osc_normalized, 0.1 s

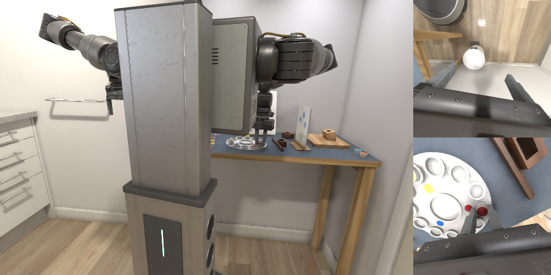R 482 -173 847, 0 0 -100, -21 -98 0, 25. L 343 533 974, 0 0 -100, 0 100 0, 110. Base. Camera -554 -239 1170, 91 30 -28, 32 -95 0

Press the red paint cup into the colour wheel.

[0.000, 0.000, 0.000, 0.000, 0.000, 0.000, 0.31, 0.000, 0.000, 0.000, 0.000, 0.000, 0.000, -1.00, 0.000, 0.000, 0.000]
